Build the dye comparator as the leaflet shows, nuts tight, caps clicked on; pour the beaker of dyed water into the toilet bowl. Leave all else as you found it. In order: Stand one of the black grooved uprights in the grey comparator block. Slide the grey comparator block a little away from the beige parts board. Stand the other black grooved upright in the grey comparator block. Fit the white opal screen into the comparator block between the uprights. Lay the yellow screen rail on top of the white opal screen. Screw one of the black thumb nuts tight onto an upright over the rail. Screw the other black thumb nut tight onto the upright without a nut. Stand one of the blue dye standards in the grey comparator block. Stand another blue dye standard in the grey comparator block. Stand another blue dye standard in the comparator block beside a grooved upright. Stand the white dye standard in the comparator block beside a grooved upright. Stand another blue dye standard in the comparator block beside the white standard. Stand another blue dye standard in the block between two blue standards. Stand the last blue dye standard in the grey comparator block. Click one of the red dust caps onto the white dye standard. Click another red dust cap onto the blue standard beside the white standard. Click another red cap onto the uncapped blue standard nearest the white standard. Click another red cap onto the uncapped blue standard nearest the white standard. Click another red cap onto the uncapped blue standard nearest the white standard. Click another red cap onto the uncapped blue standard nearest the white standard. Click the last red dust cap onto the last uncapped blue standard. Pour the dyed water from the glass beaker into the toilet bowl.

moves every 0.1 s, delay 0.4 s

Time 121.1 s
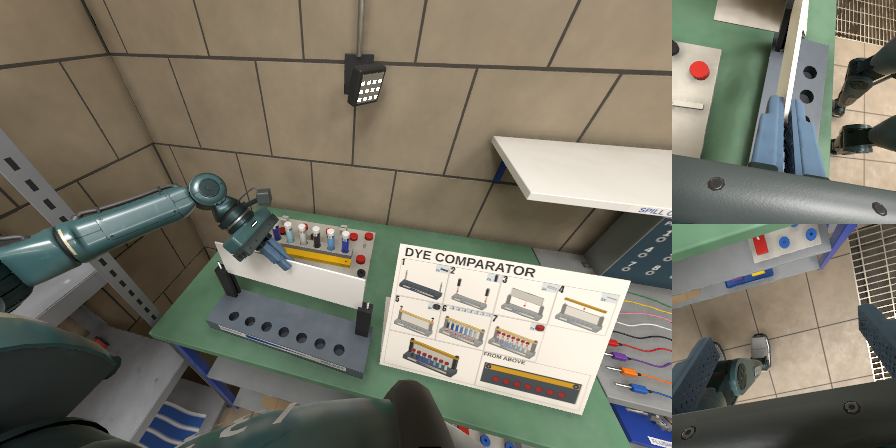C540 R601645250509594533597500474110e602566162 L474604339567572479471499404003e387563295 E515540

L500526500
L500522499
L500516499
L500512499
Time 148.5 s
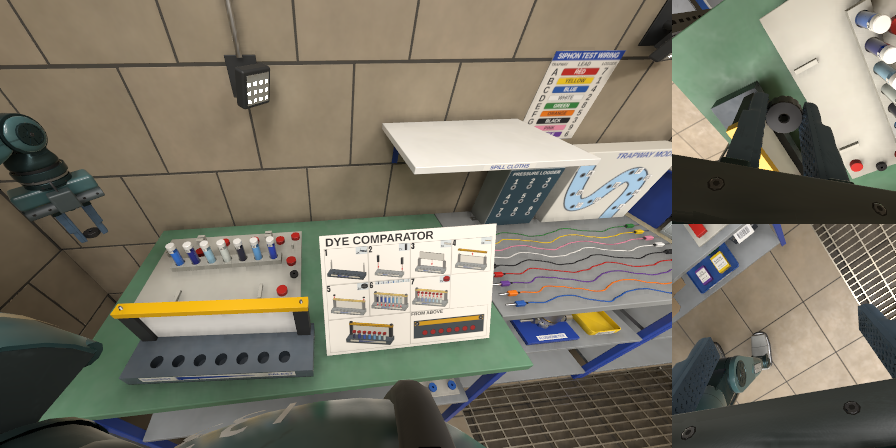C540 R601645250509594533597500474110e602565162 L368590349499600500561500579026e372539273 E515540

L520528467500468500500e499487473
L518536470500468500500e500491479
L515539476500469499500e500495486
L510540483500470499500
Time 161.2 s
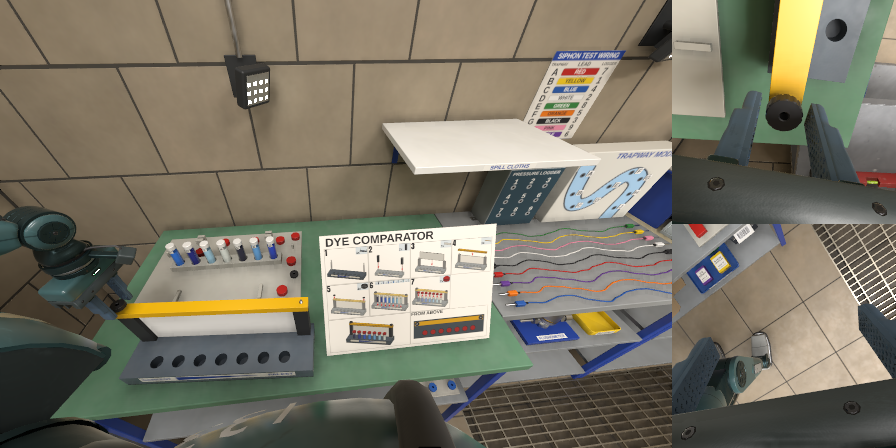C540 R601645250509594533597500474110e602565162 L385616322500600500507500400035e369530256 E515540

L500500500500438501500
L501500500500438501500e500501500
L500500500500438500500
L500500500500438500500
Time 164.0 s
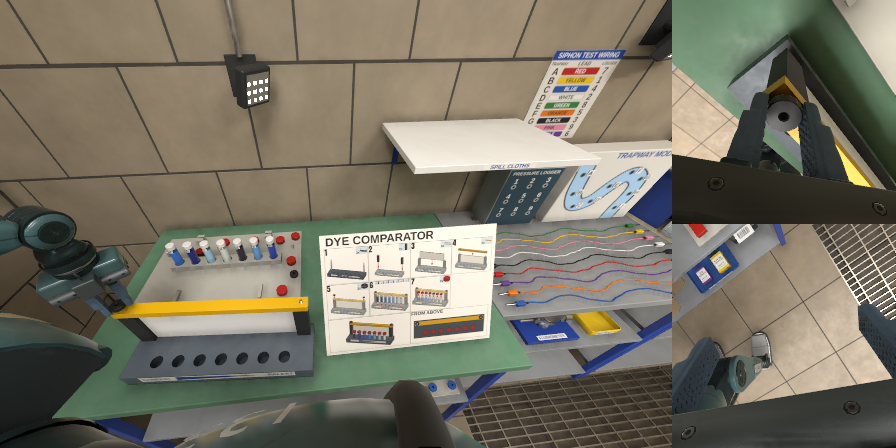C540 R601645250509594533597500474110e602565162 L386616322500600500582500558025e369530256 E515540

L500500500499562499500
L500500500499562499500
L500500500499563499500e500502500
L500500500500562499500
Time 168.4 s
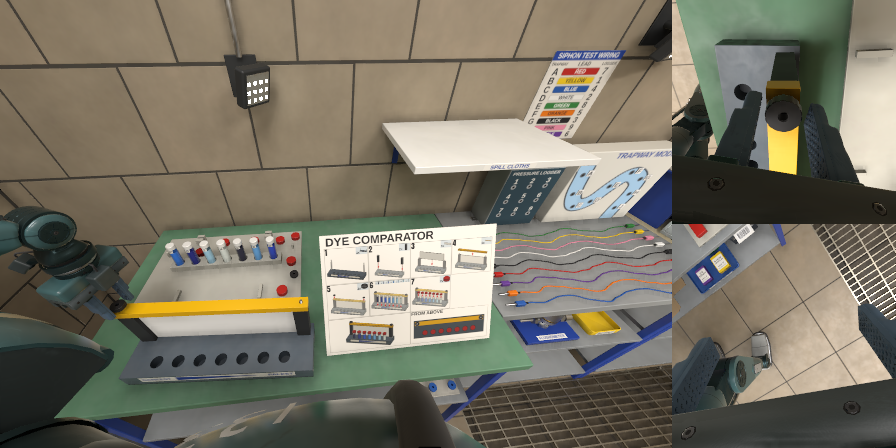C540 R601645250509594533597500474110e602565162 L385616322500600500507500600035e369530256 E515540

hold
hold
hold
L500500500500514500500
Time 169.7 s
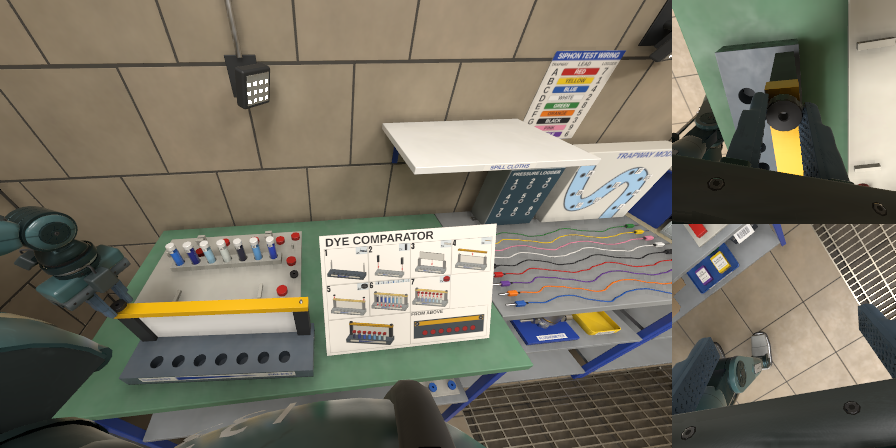C540 R601645250509594533597500474110e602565162 L386616322500600500528500596026e369530256 E515540

L500500501500562499500
L500500501500562499500
L500500501500563499500e499503498
L500500501500563498500
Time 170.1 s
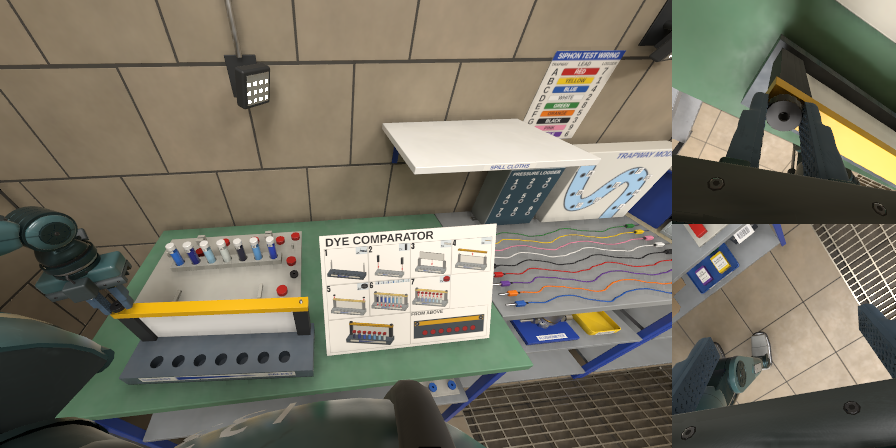C540 R601645250509594533597500474110e602565162 L386616322499600500596501528026e369530256 E515540

L500500501500563498500
L500500501500562499500
L500500501500562499500
L500500500499563499500
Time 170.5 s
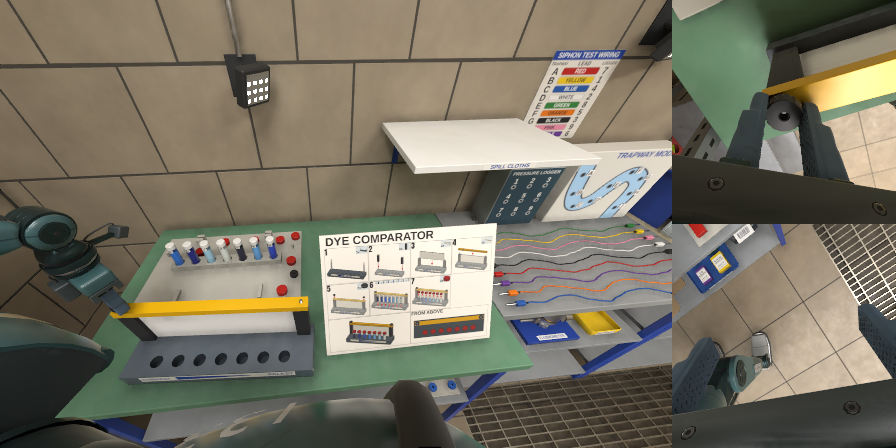C540 R601645250509594533597500474110e602565162 L385616322499600500582501443026e369530256 E515540

L500500500499563499500
L500500500500562500500e500503500
L500500500500562500500
L500500500500563499500
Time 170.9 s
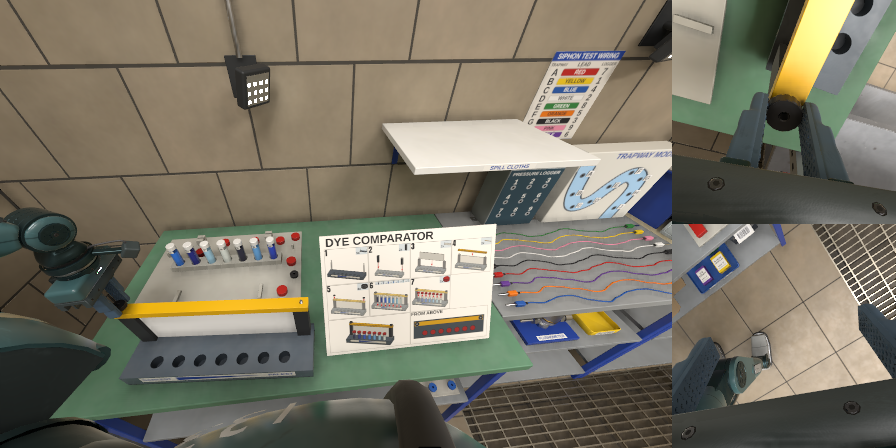C540 R601645250509594533597500474110e602566162 L385617322500600501508501400026e369530256 E515540

L500500500500550499500
L500500500500526500500
hold
hold
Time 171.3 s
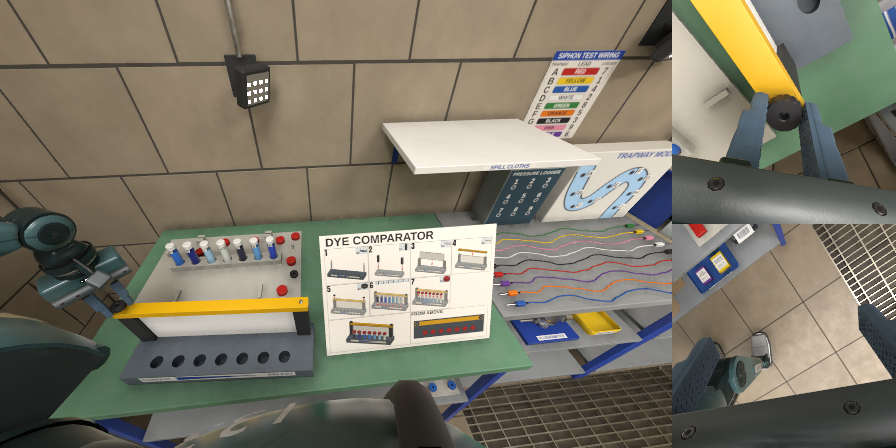C540 R601645250509594533597500474110e602565162 L386616322500600500427500431026e369531256 E515540

L500500500500500500510
L500500500500500500509
hold
hold
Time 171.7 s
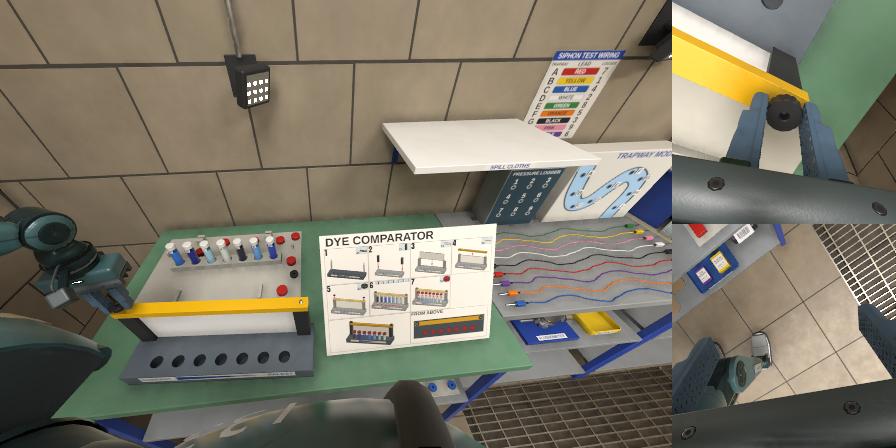C540 R601645250509594533597500474110e602565162 L386617322500600500404500471026e369530256 E515540

L500500500500496500500
L500500500500475500500
L500500500500452500500
L500500500500440501500
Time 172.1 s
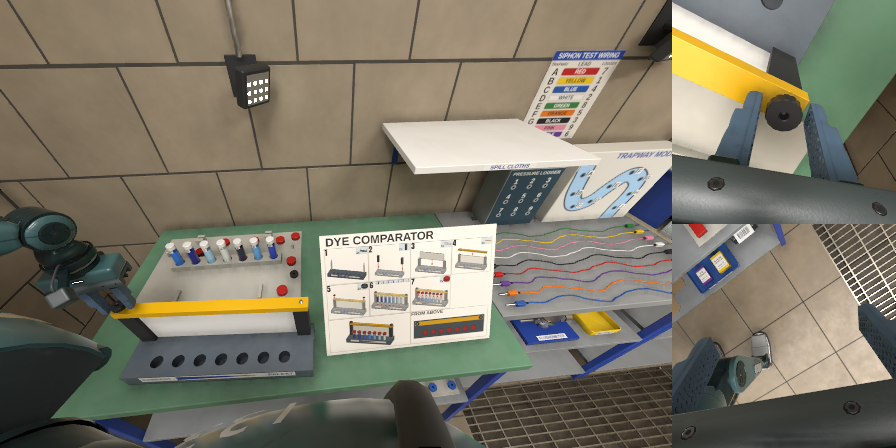C540 R601645250509594533597500474110e602565162 L386617322500600500404500471035e369530256 E515540

L500500500500438501500e500501500
L500500500500438501500
L500500500500437500500
L500500500500438500500
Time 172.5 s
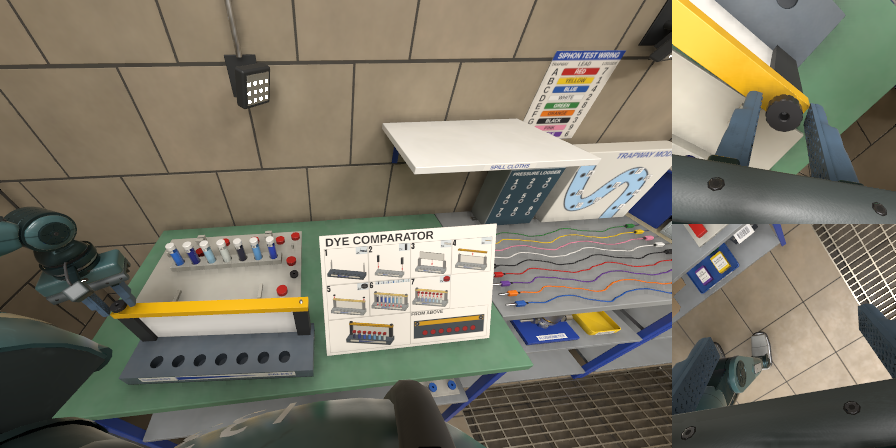C540 R601645250509594533597500474110e602565162 L386617322500600500420500440035e369530256 E515540

L500501500500438501500e499503498
L500500500500437501500
L501500500500438501500
L500500500500438500500
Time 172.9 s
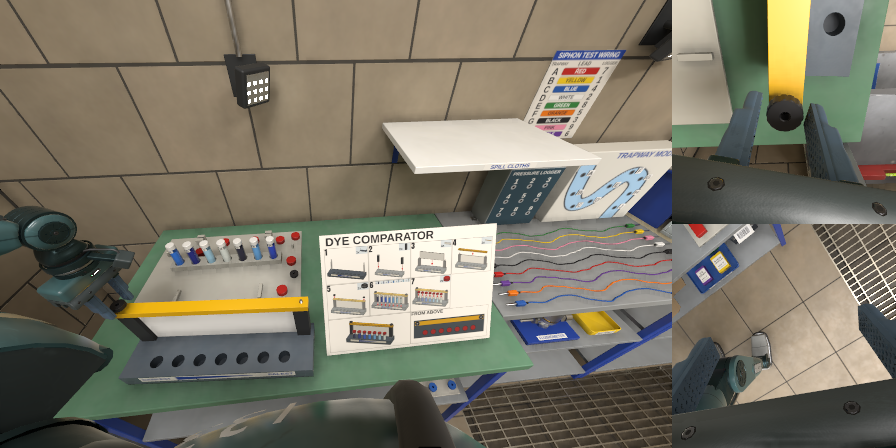C540 R601645250509594533597500474110e602565162 L386616322500600500496500400035e369530256 E515540

L500500500500438500500
L499500500500438501500
L500500500500437501500
L501500500500437500500
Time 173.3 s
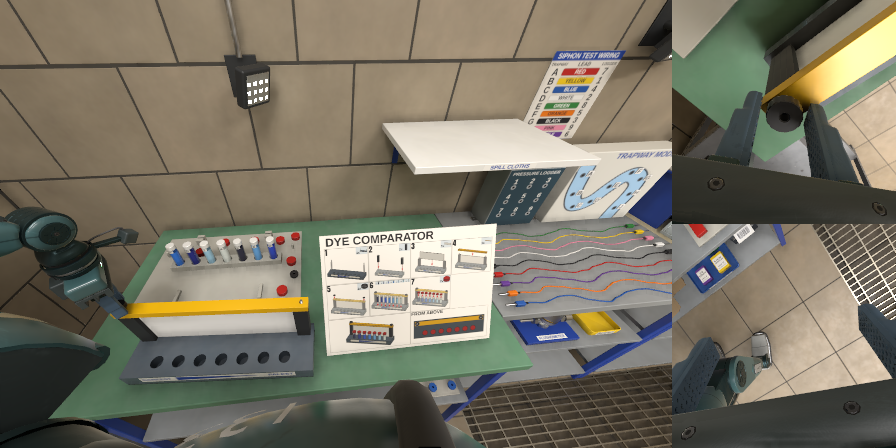C540 R601645250509594533597500474110e602565162 L386617322500600500575501434035e369531256 E515540

L500500500500438500500e500501500
L500500500500438501500
L500500500500438501500
L500500500500438500500
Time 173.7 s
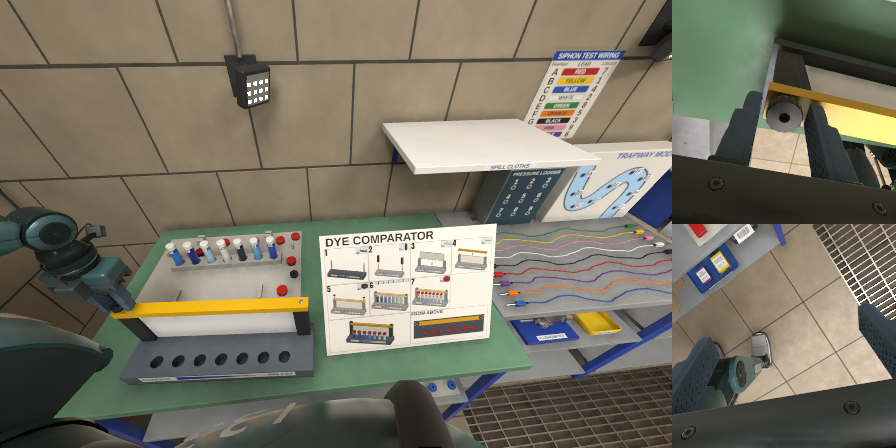C540 R601645250509594533597500474110e602565162 L386617322499600500599501517035e369530256 E515540

L500500500500437500500e499502497
L500500500500437501500
L501500500500442501465
L500500500500463501500
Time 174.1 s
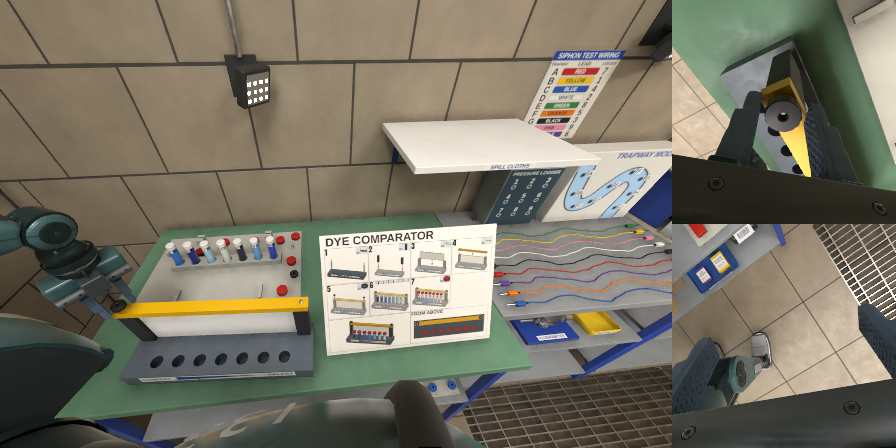C540 R601645250509594533597500474110e602565162 L386617322500600500549500587035e369530256 E515540

L500500500500485500500
hold
L500500500500504500500
L500500500500525500500
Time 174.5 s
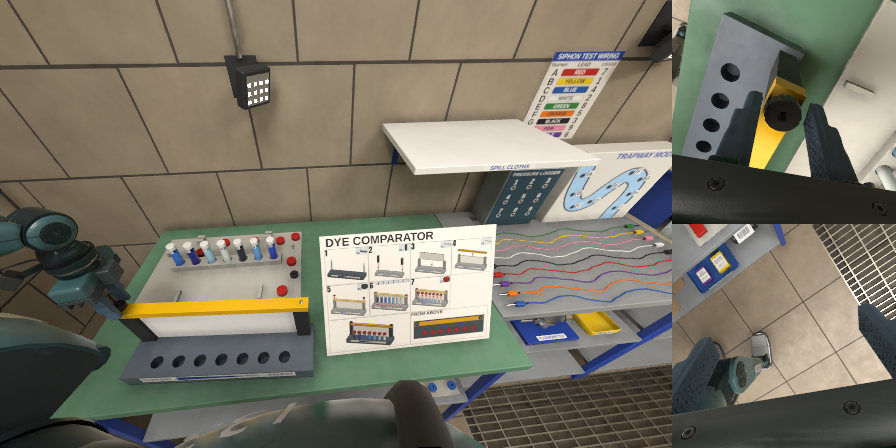C540 R601645250509594533597500474110e602566162 L386617322500600500474500596034e369531256 E515540

L500500500500548499500
L500500500500560499500
L499500500500562499500
L499500500500562499500e500503500
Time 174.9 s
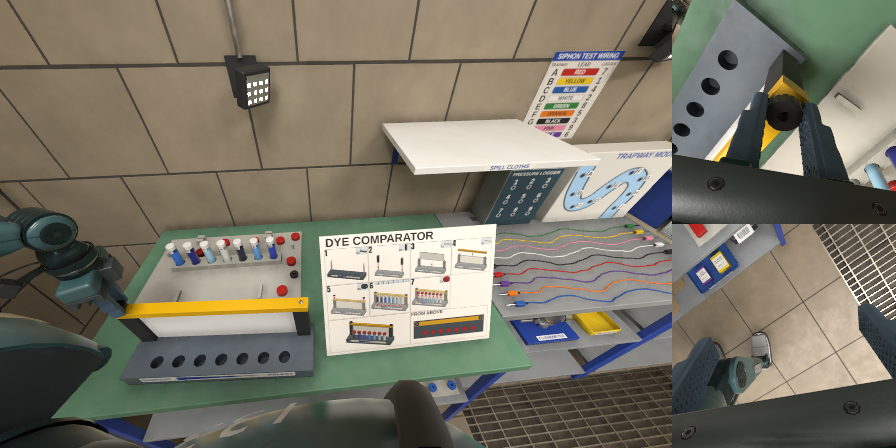C540 R601645250509594533597500474110e602566162 L386617322500600500454500589026e369531256 E515540

L499500501500562499500
L500500501500562499500
L500500501500562499500
L500500501500563499500
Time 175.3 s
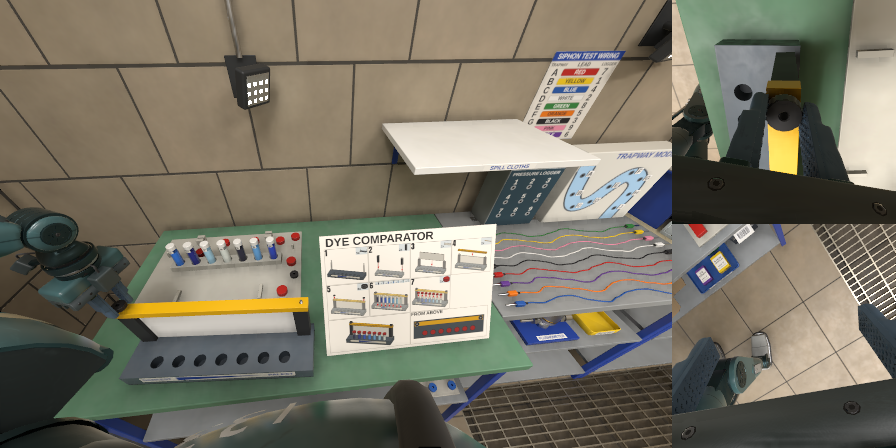C540 R601645250509594533597500474110e602566162 L386617322500600500529500596026e369530256 E515540

L500500501500563499500
L500500501500563499500e499502497
L500500501500562498500
L500500501500562498500
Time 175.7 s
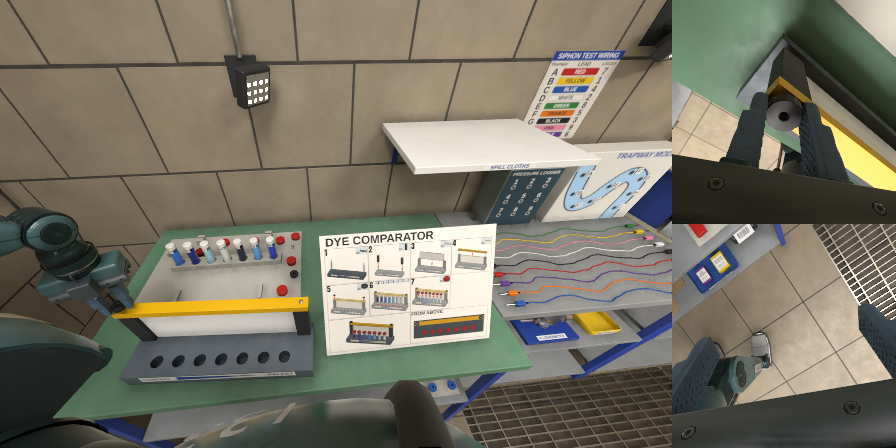C540 R601645250509594533597500474110e602565162 L386617322500600499592501539026e369530256 E515540

L500500501500562498500
L501500501500562499500
L501500501500562499500
L501500501500563499500e500502500
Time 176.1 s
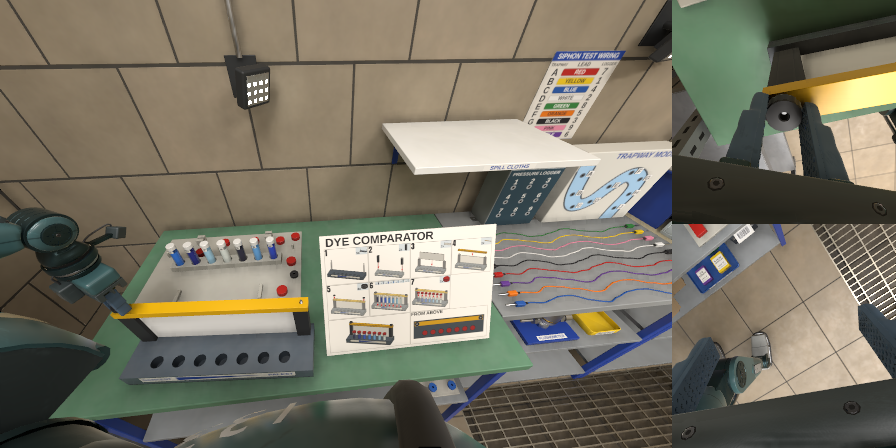C540 R601645250509594533597500474110e602565162 L385617322499600500593501462026e369531256 E515540

L501500500500563499500
L501500500500563499500
L501500500499562499500
L501500500499562499500
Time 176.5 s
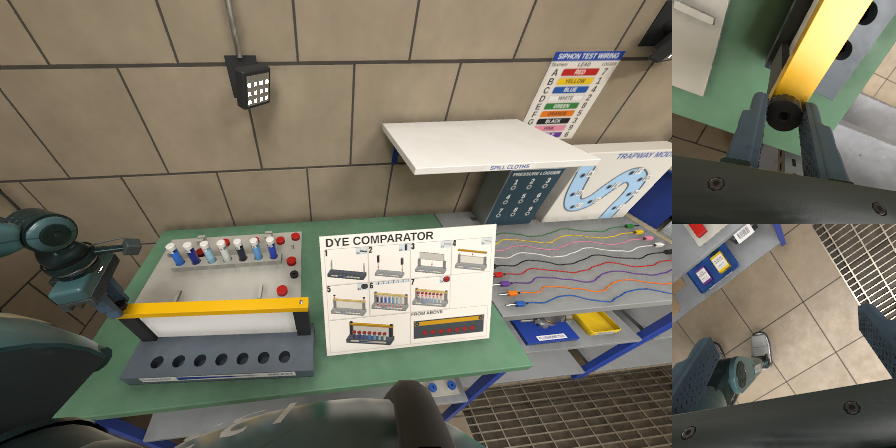C540 R601645250509594533597500474110e602566162 L385617322499600500518501402026e369530256 E515540

L501500500500558499500e500502500
L501500500500538499500
hold
hold
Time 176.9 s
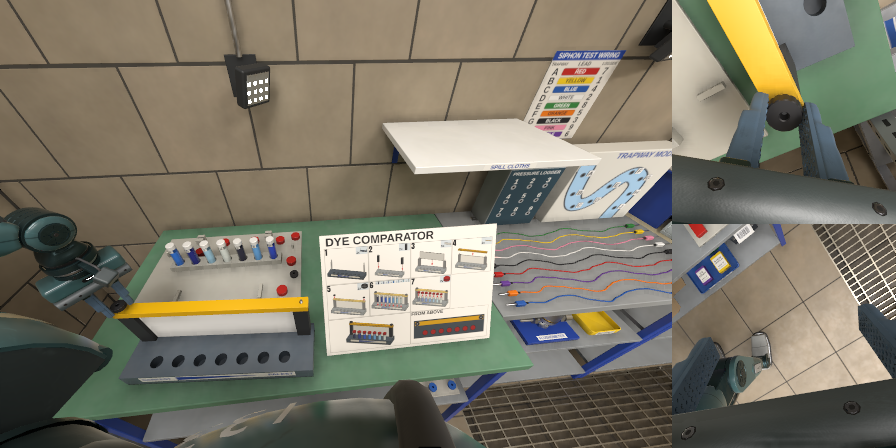C540 R601645250509594533597500474110e602565162 L386617322500600500435500424026e369530256 E515540

hold
L500500500500500499510
L500500500500500499509
hold
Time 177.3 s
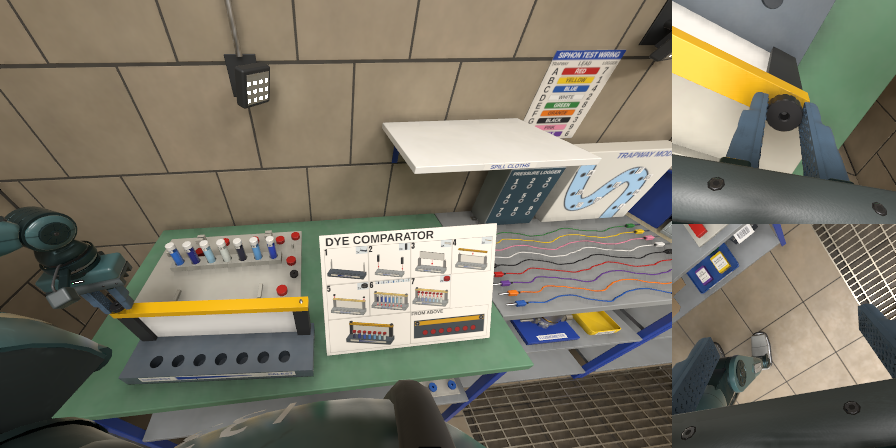C540 R601645250509594533597500474110e602565162 L386617322500600500405500470026e369530256 E515540

L500500500500500500500
L500500500500487500500
L500500500500464500500
L500500500500446501500
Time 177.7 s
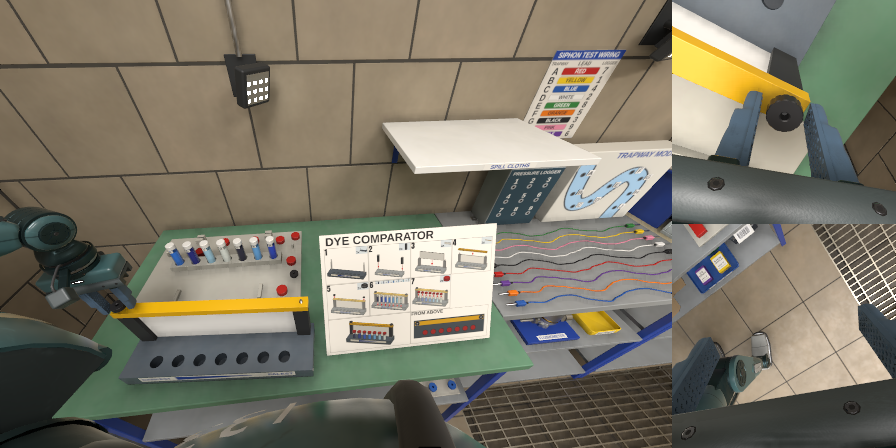C540 R601645250509594533597500474110e602565162 L386617322500600500405500470035e369530256 E515540

L500500500500440501500
L500500500500439501500e499503498
L500500500500439500500
L500500500500439500500
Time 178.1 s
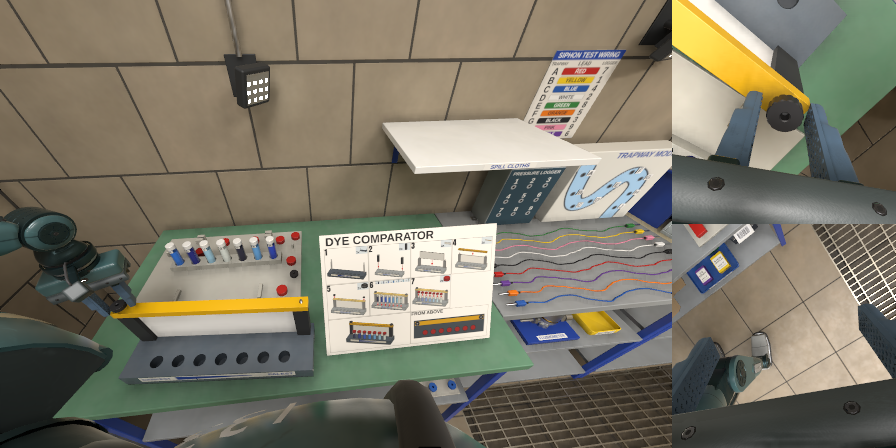C540 R601645250509594533597500474110e602565162 L386617322500600500419500441035e369530256 E515540

L500501499499439501500
L500500500500439501500
L500500500500439501500
L500500500500439500500
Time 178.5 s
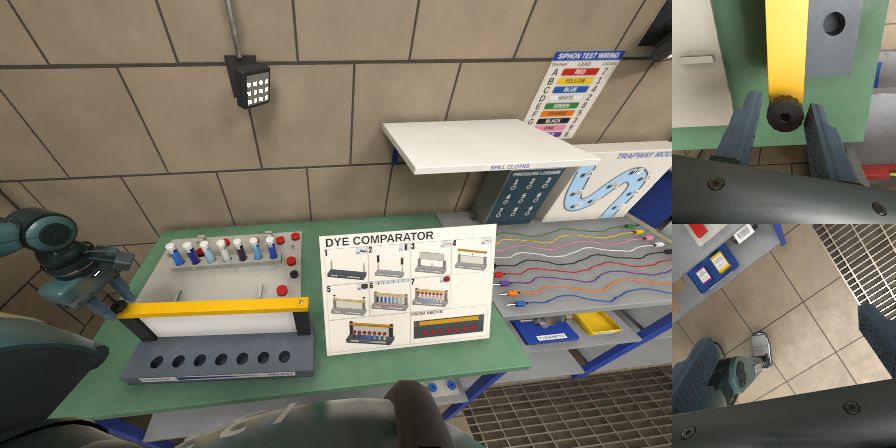C540 R601645250509594533597500474110e602565162 L386617322500600500493500400035e369531256 E515540

L500500500500439500500
L500500500500439501500e500501500
L500500500500439501500
L500500500500439501500
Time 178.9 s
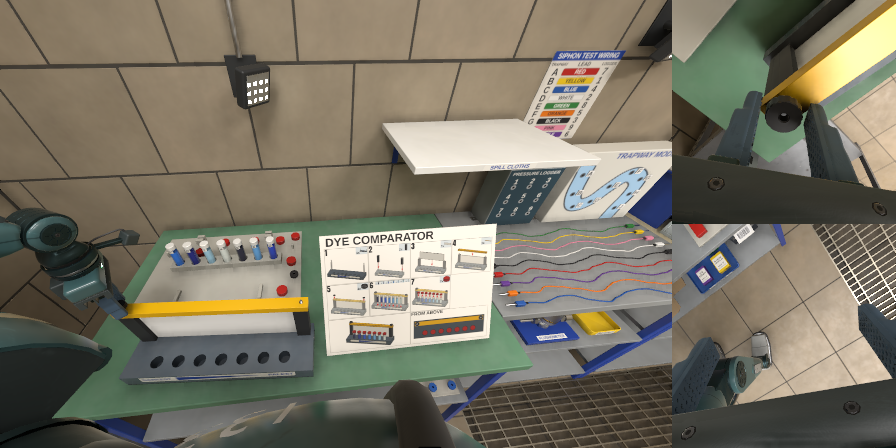C540 R601645250509594533597500474110e602565162 L386617322500600500572500431035e369530256 E515540

L500500500500439500500
L500500500500439500500e500501500
L500500500500439500500
L500500500500452501465
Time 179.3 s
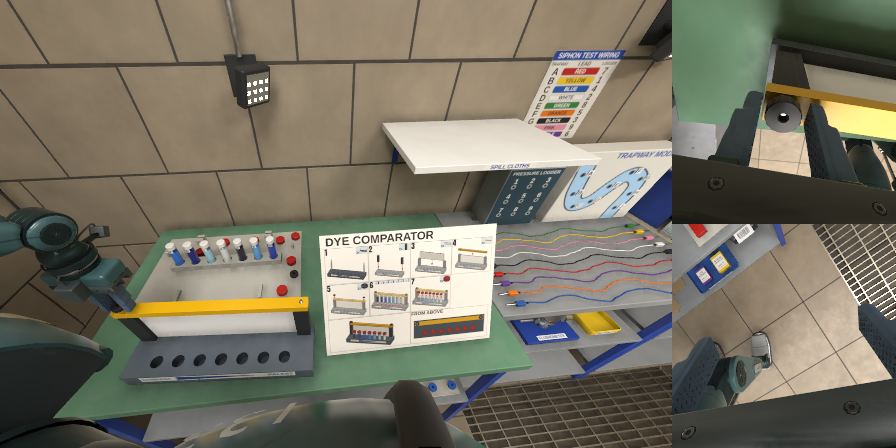C540 R601645250509594533597500474110e602565162 L386617322500600500599500510035e369530256 E515540

L500500500500475501500
L500500500500493500500
hold
hold
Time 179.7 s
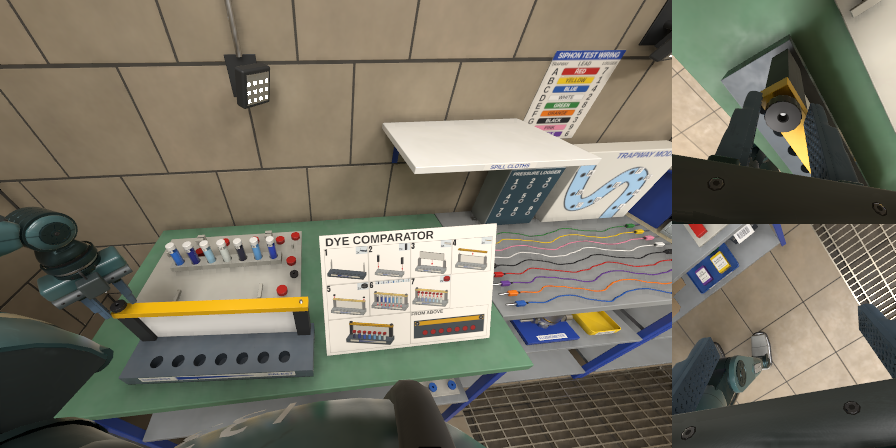C540 R601645250509594533597500474110e602565162 L386617322500600500557500582035e369530256 E515540

hold
L500500500500512500500
L500500500500533499500
L500500500500550499500e500502500
L500500500500555499500
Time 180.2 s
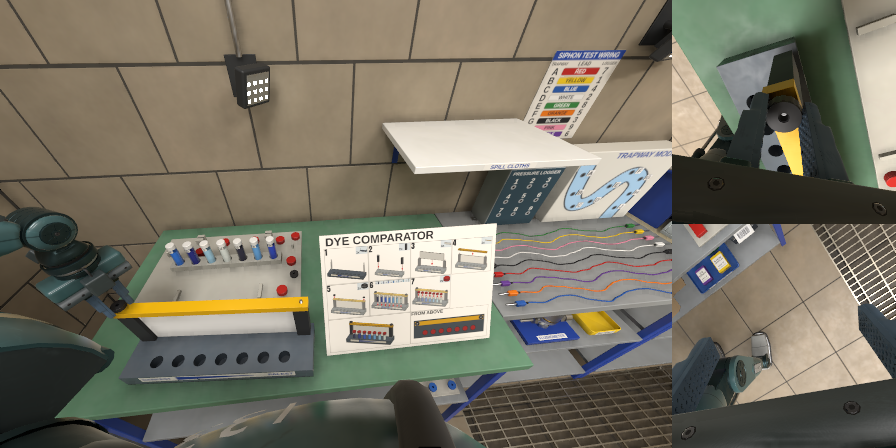C540 R601645250509594533597500474110e602565162 L386617322500600500546500589025e369530256 E515540

L500500500500556499500
L500500500500556499500
L500500500500557499500
L500500500501557499500e499503497
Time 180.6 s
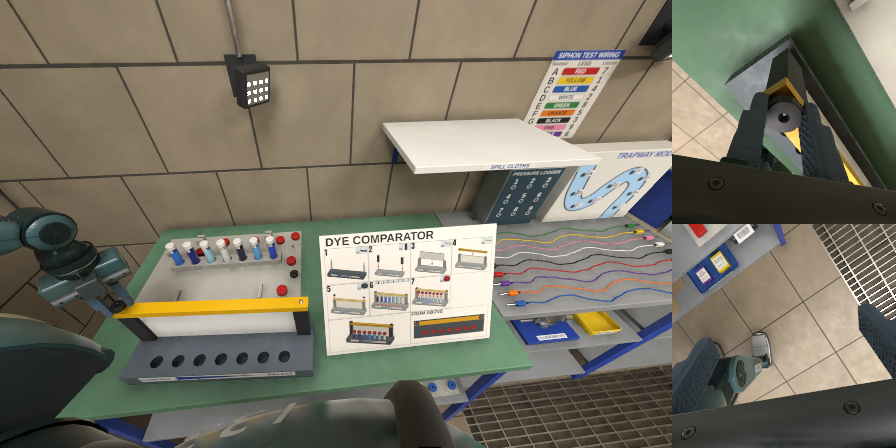C540 R601645250509594533597500474110e602565162 L386617322500600500577500563025e369530256 E515540

L500500500501557500500
L500500500500557500500
L500500500500558500500
L500500501500558499500
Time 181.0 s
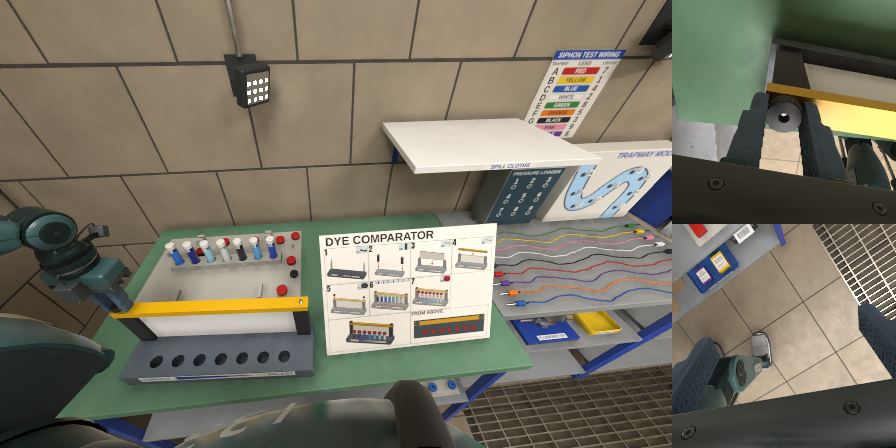C540 R601645250509594533597500474110e602565162 L386617322500600499599500490025e369530256 E515540

L500500500500557499500
L500500500500557500500
L500500500500545500500
L500500500500525500500
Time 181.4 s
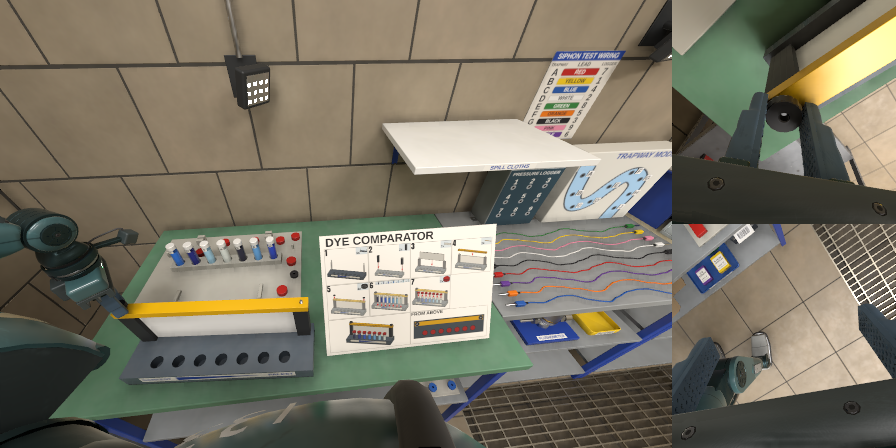C540 R601645250509594533597500474110e602565162 L386617322500600500569500428026e369531256 E515540

hold
hold
hold
L500500500500525500500
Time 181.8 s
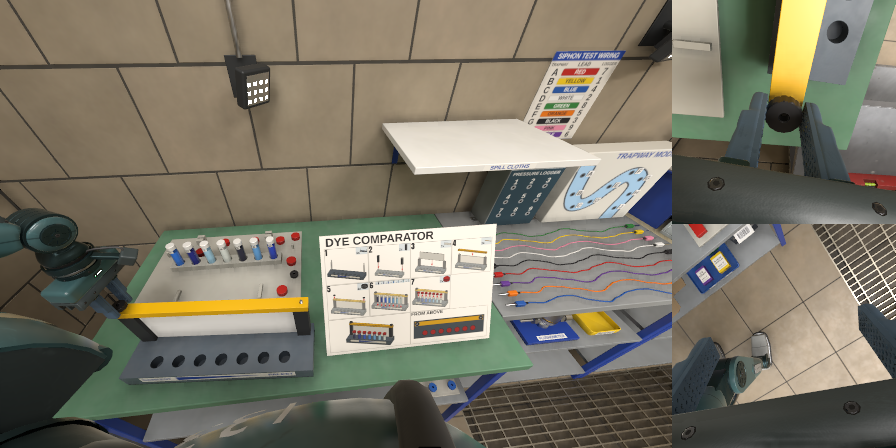C540 R601645250509594533597500474110e602565162 L386617322500600500492500400026e369530256 E515540

L500500500500549499500e500502500
L500500500500560499500
L500500501500558499500
L500500500500538500500
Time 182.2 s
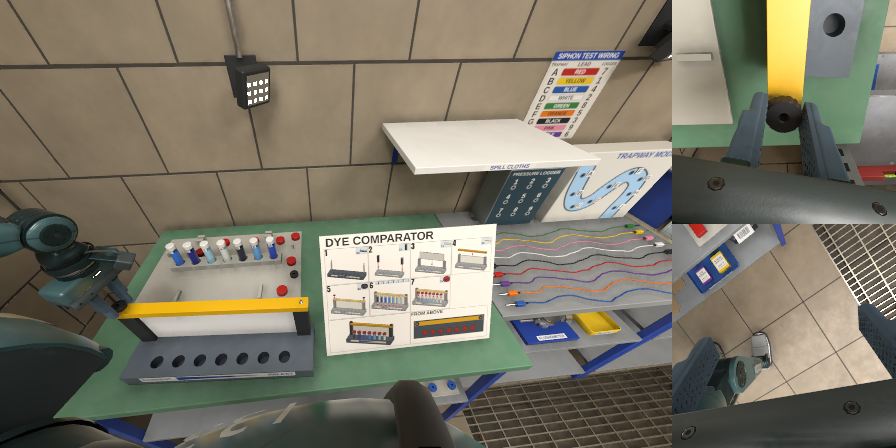C540 R601645250509594533597500474110e602565162 L386617322500600500485500401026e369530256 E515540

L500500500500515500500
hold
L500500500500502500500
hold
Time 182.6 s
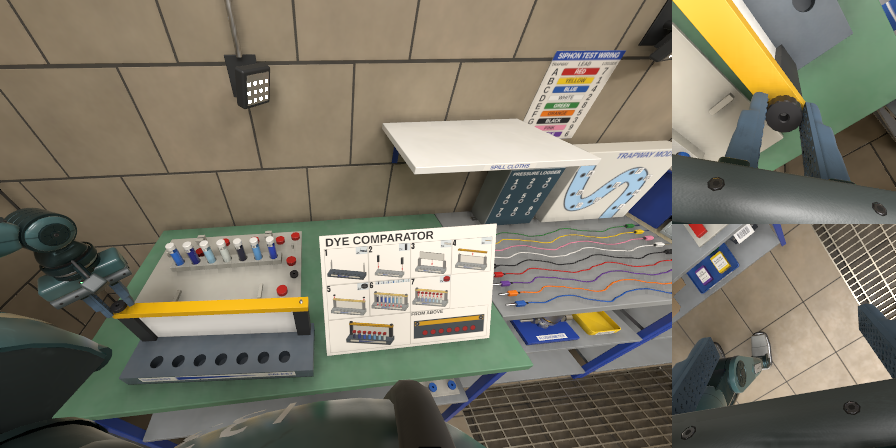C540 R601645250509594533597500474110e602565162 L386617322500600500422500437026e369530256 E515540

L500500500500502500512
hold
L500500500500501500500
hold
L501498500500499500500
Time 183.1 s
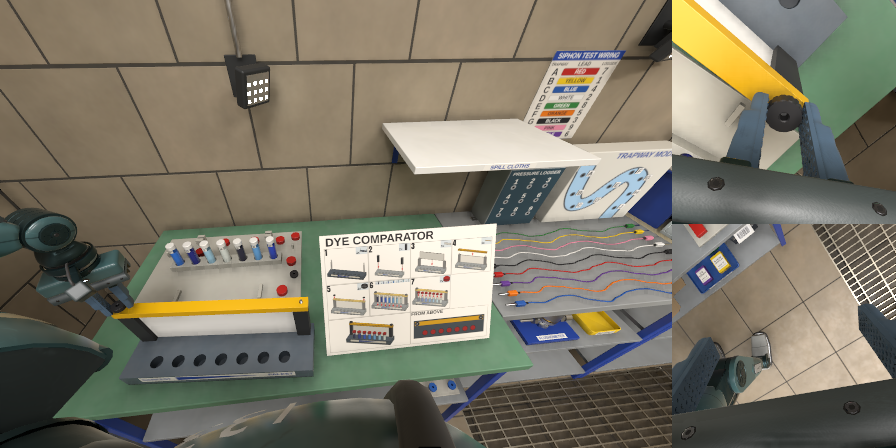C540 R601645250509594533597500474110e602565162 L386617322500600500415500447025e369530256 E515540

L503487502500497500500
L508477505500492500505
L517483510500482500500
L526495514500472500500
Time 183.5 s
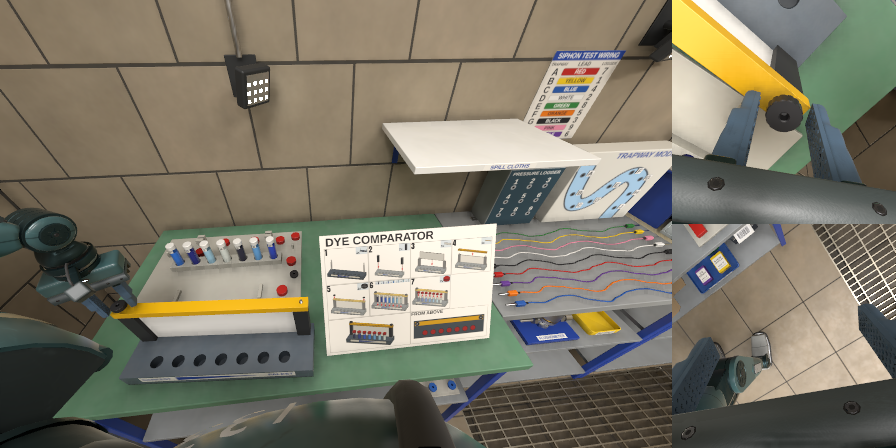C540 R601645250509594533597500474110e602565162 L386617322500600500415500448037e369530256 E515540

L530503517499467501500
L530504518500466501500
L530504517500466500500
L530504516500466500500
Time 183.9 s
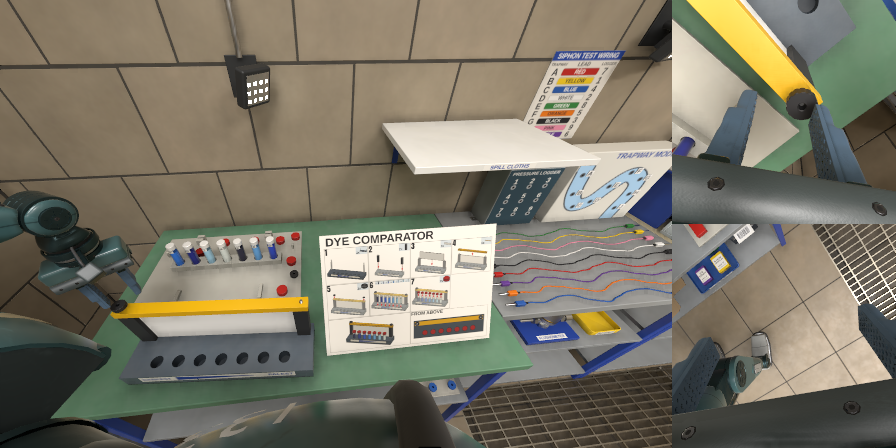C540 R601645250509594533597500474110e602565162 L391611325500600501425501433042e369530256 E515540

L530505517500466500500
L529507518500466501500
L528509518500466501500
L527510518501466500500
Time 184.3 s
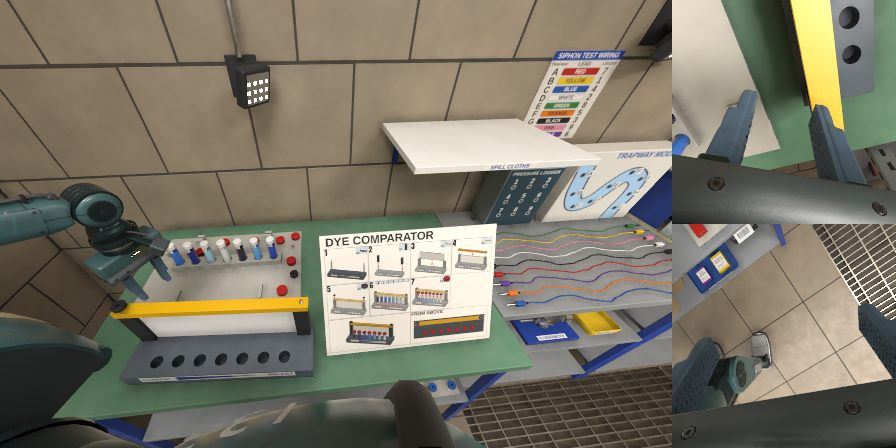C540 R601645250509594533597500474110e602565162 L401612331500600500459500409042e370536266 E515540

L527512518501466500500
L527512517500466500500e514514526
L526513518500466501500
L526513518501466501500
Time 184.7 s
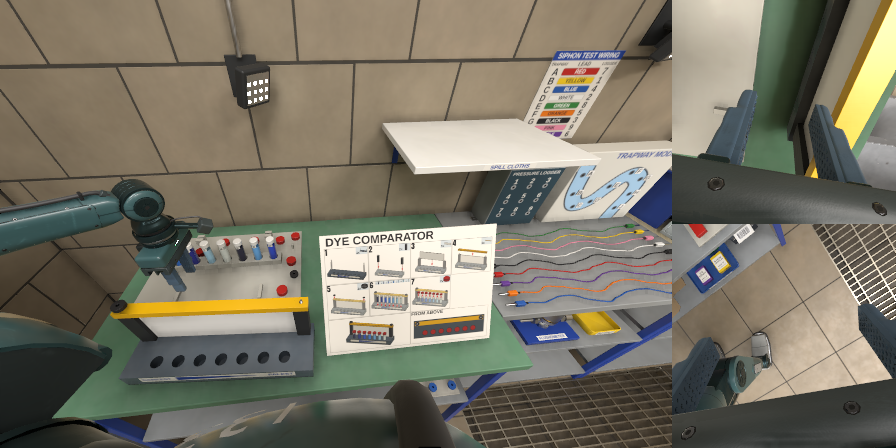C540 R601645250509594533597500474110e602565162 L415615339500600500513500401042e374544277 E515540

L526514517501466500500
L526514518501466500500
L526515518501466500500
L526515518500466500500
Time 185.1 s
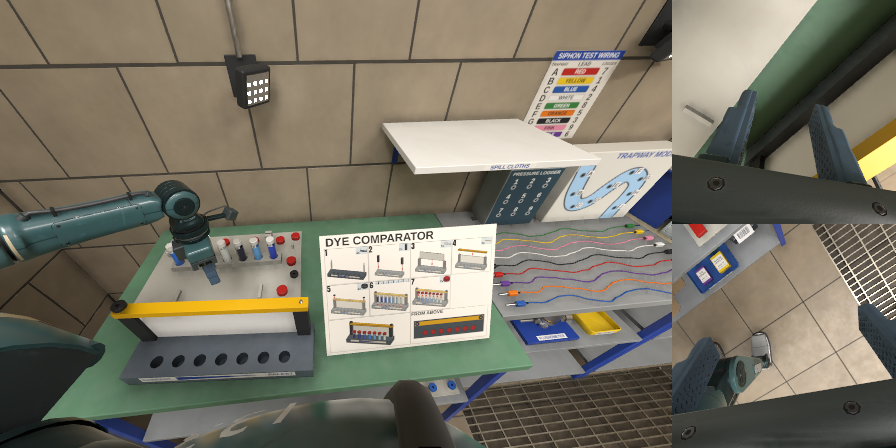C540 R601645250509594533597500474110e602565162 L426621347500600500558500419042e379551288 E515540

L525515518500466500500
L525515518501467500500
L525516518501467500500
L525516518501466500500e526512517
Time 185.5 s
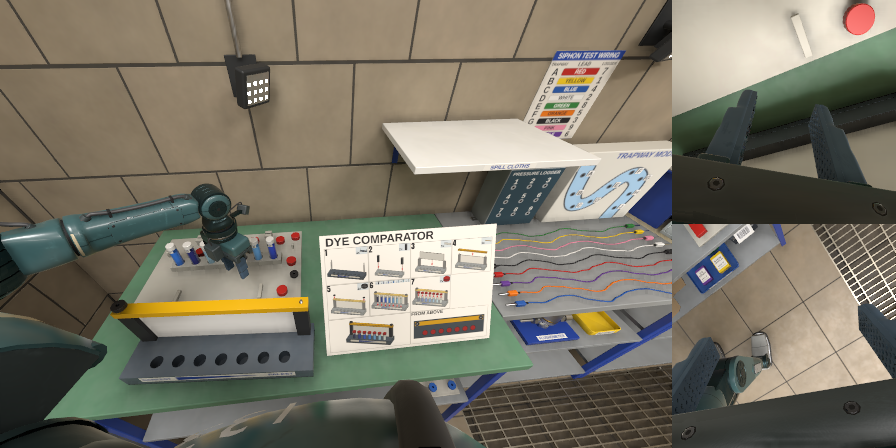C540 R601645250509594533597500474110e602565162 L437627354500600500590500456042e387558297 E515540

L525516518501466500500e527511516
L525515518501466500500e528511515
L525516518501466500500
L525516519501466500500
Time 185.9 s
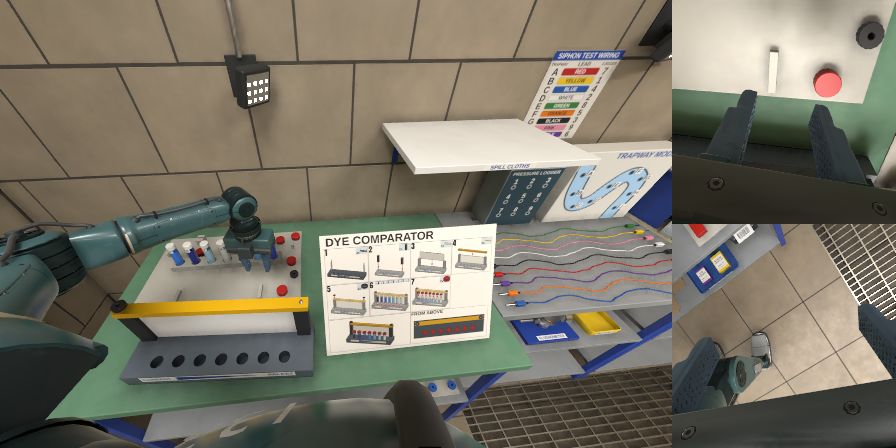C540 R601645250509594533597500474110e602565162 L446632361500600500600500496042e398565305 E515540

L525517519501467500500
L523516517501469500500
L515510510501480500500
hold
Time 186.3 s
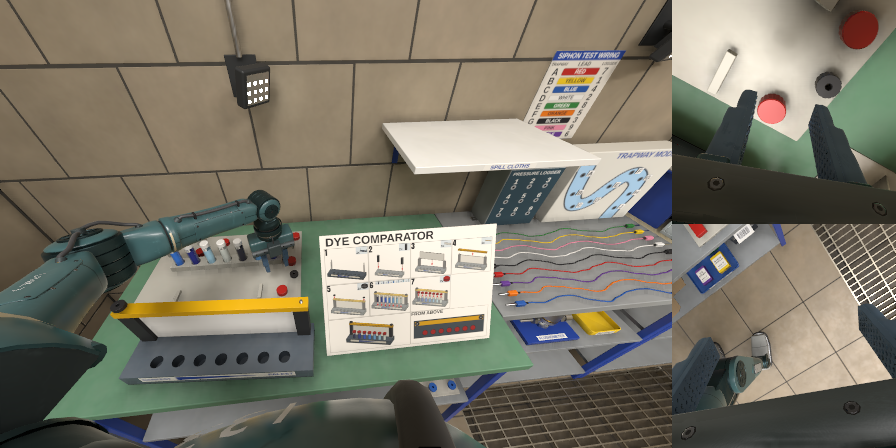C540 R601645250509594533597500474110e602565162 L458640369500600500587500550042e410570312 E515540

L500500501
L500500500500500500500
hold
hold
